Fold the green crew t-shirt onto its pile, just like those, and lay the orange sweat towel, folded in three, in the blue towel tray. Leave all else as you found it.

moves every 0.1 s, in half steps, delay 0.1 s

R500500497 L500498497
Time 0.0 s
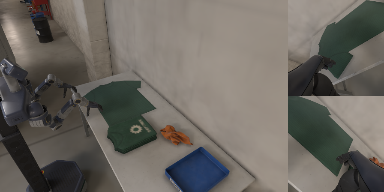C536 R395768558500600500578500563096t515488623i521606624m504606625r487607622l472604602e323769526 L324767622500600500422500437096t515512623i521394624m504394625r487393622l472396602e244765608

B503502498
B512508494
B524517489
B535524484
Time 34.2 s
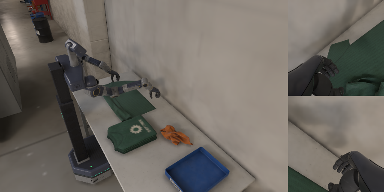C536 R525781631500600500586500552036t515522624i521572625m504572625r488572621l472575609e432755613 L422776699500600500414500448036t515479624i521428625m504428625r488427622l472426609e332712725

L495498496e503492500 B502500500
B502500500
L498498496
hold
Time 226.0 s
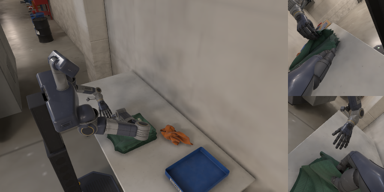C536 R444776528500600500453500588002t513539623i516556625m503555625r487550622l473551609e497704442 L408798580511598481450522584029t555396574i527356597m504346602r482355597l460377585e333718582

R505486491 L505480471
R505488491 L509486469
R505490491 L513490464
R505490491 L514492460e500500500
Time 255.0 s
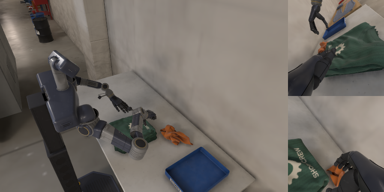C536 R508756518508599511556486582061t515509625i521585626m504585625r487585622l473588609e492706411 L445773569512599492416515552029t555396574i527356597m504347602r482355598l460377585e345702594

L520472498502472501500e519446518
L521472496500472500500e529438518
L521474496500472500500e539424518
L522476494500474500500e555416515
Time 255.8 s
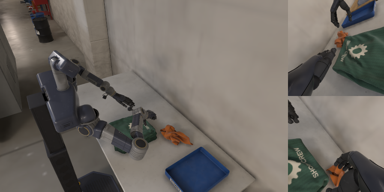C536 R508756518508599511556486582061t515509625i521585626m504585625r487585622l473588609e492706411 L456762567513599498402513514029t555396574i527357597m504347602r482355598l460377585e357682599

L526478493500470500500e501572498
L529478492501470498500
L534478489501472498500
L533480487500472500500
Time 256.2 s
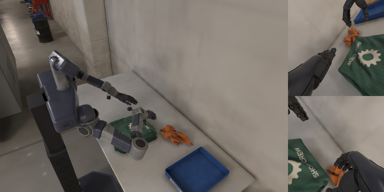C536 R508756518508599511556486582061t515509625i521585626m504585625r487585622l473588609e492706411 L462758565514599500401514495029t555396574i527357597m504347602r482355598l460377585e359697598

L531482486500474500500
L528484487501476498500
L523486490501480498500
L517490491500484500500
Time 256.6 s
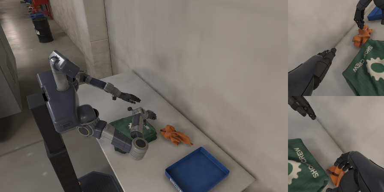C536 R508756518508599511556486582061t515509625i521585626m504585625r487585622l473588609e492706411 L469754563514599503404514475029t555396574i527357597m504347602r482355598l460377585e368704598

L511494493502490501500
hold
L498498499
hold
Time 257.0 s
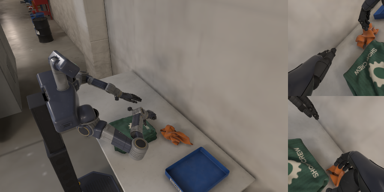C536 R508756518508599511556486582061t515509625i521585626m504585625r487585622l473588609e492706411 L470754562513599504405514473029t555396574i527357597m504347602r482355598l460377585e372704597

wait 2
Lt501500500
Lt513510506i499505506m500503503r500501500
Lt523536522i497513513m500514512r501506506l501502502
Lt511565540i495529522m500527518r503515513l504506508
Lt475586544i496530520m500532517r504522517l508514514
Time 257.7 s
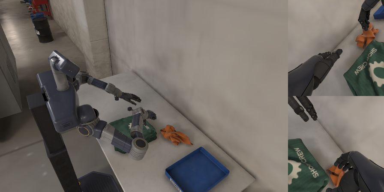C536 R508756518508599511556486582061t515509625i521585626m504585625r487585622l473588609e492706411 L470754562513599504405514473047t576428595i524371611m504361614r484362604l462379587e372704597

Lt445582529i497520512m500529512r504526516l509514513
Lt447554511i499512506m500520506r502517509l507509508
Lt472528498m500512502r501515506l504506504
Lt488511497i500503501
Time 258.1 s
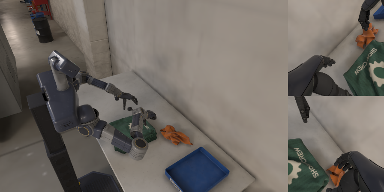C536 R508756518508599511556486582061t515509625i521585626m504585625r487585622l473588609e492706411 L470754562513599504405514473096t520510624i521394624m504393625r487390621l471396602e372704597

Lt494504498 B501499500
B504494500
Lt498500500 B510486499
B517476499
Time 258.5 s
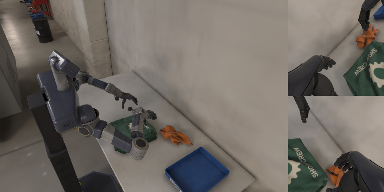C536 R510756517509599511556486582061t515509625i521585626m504585625r487585622l473588609e496706410 L472753562514599504405514473096t515512623i521394624m504394625r488393622l473398603e375704596

B524467499
B529459499
B533453498
B536450498
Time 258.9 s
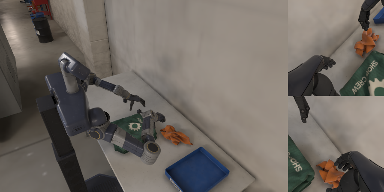C536 R535756506508599511556486582061t515509625i521585626m504585625r487585622l473588609e515706401 L497754551513599504405514473096t515512623i521394624m504394625r488393622l473398603e396704588

B537448498
B537448498
B536450498
B533453498
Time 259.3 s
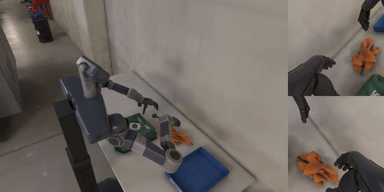C536 R557756496508599511557486581061t515509625i521585626m504585625r487585622l473588609e540706390 L520754541513599504404514474096t515512623i521394624m504394625r488393622l473398603e422704577

R497498500 B529458499
B525466499
B519475499
B512483499
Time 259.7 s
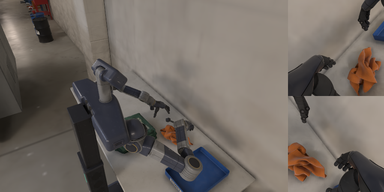C536 R577756488508599511557486581061t515509625i521585626m504585625r487585622l473588609e558706382 L539754533513599504404513474096t515512623i521394624m504394625r488393622l473398603e440704570

hold
hold
hold
hold
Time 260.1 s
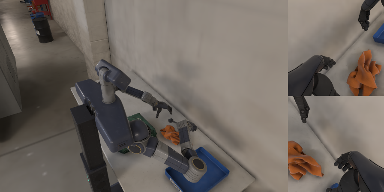C536 R576756488508599511557486581061t515509625i521585626m504585625r487585622l473588609e559706381 L539753533513599504404514474096t515512623i521394624m504394625r488393622l473398603e441704569

hold
hold
hold
hold
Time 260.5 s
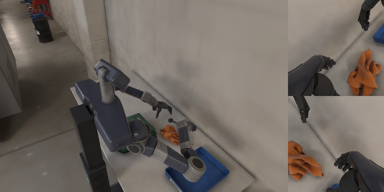C536 R577756488508599511557486581061t515509625i521585626m504585625r487585622l473588609e559706381 L540754533513599504404513474096t515512623i521394624m504394625r488393622l473398603e442704569

hold
hold
R507504508 L500500500t500499500i500502500m500501500r500502500l499499499
R514512518499502502500 L503500500t500496501i500505501m500504500r500504500l499501501
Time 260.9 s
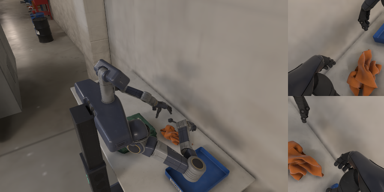C536 R578756488508599511557486581061t515509625i521585626m504585625r487585622l473588609e560706382 L539754533513599504404514474096t515512623i521395624m504394625r488394622l473398604e442704569

R519520528498504503500 L506502499499498502500t500494502i500506502r500504500
R524526531496506502500 L506504502t500494501i500506501m500504500l500502501
R526530535496506502500 L508506503499498502500i500503501m500501501r500505500
R527534537498506503500 L508506503t500490502i500506501m500502501r500507500l500504502
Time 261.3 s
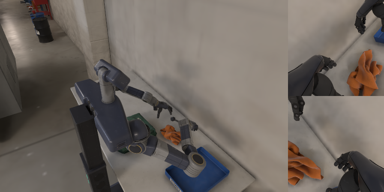C536 R583762495506599508560490579061t515509625i521585626m504585625r487585622l473588609e562708391 L541755533512599503405512473089t516505625i521402626m504399625r488399622l472401605e444705569

R526538535498508503500e508506552 L510508503500498503500t499496500i500504500m500505500r500504500l500502501
R523540533496508502500e505506552 L512508504i500503499m500509499r500504500l500502501
R519542530496506502500 L513508505499498502500i500501499m500509500r500504500l500503501
R517542526496506502500 L513510505t500499499i500503499m500505500
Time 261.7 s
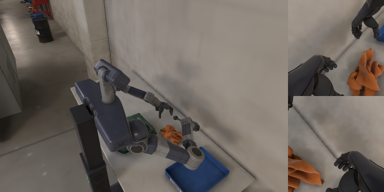C536 R588771503504600504565494576061t515509625i521585626m504585625r487585622l473588609e562710402 L544757535510599503405510471079t515500625i521406625m504407625r488405622l472404607e446705568

R514546524498506503500 L516512505500498503500t500498499i500505500m500505500r500504500l500502501
R513546523498506503500 L518514506500496503500t500497500i500506500m500505500r500504500l500506502
R511546519496506502500 L517516508499496502500t500495500i500505500r500504500
R510542516496504502500e493510538 L517514508499496502500t500494500i500504500m500503500r500504500
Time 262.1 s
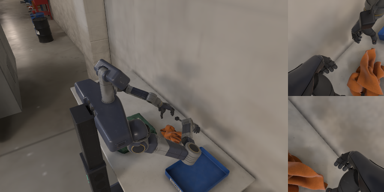C536 R592783508501600501568499573061t515509625i521585626m504585625r487585622l473588609e561714411 L548761537508600502405508469068t515496624i521413625m504413625r488411622l472411609e450706567

R506536512499504502500e494508531 L513512505r500504500l500502500
R502526507499504502500 L510508503500498503500i500503500
R499514502 L504504501t500492500i500505500m500503500
Lt500499500i500499500m500501500
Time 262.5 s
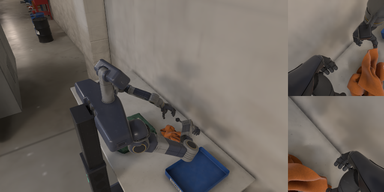C536 R593788510500600500570501572061t515509625i521585626m504585625r487585622l473588609e560716416 L550762538506600502406507468058t515489624i521418625m505415625r488414622l472412609e453707567

Li500498500
hold
hold
R498504499
R498512499
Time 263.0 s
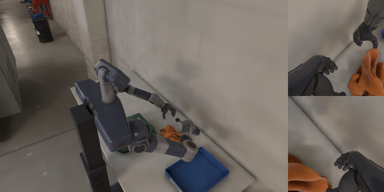C536 R593788510500600500570500572061t515509625i521585626m504585625r487585622l473588609e560716416 L550762538506600502406507468061t515491624i521415625m505415625r488414622l472412609e453707567

R498518499
R498522499
R498526499
R497530500
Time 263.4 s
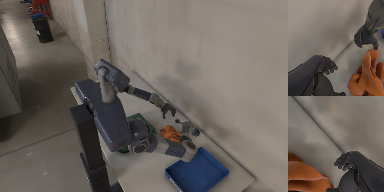C536 R593793510500600500570500572061t515509625i521585626m504585625r487585622l473588609e558719417 L550762538506600502406507468061t515491624i521415625m505415625r488414622l472412609e453707567

R497528500
R498524499
R498518499
R497514498
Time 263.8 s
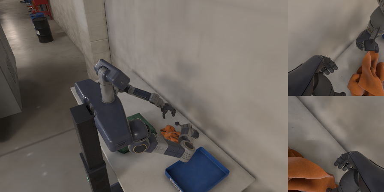C536 R593800510500600500570501572061t515509625i521585626m504585625r487585622l473588609e557721419 L550762538506600502406507468061t515491624i521415625m505415625r488414622l472412609e453707567

hold
hold
hold
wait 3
Rt500502500i500498500m500498500r500498500l500497500
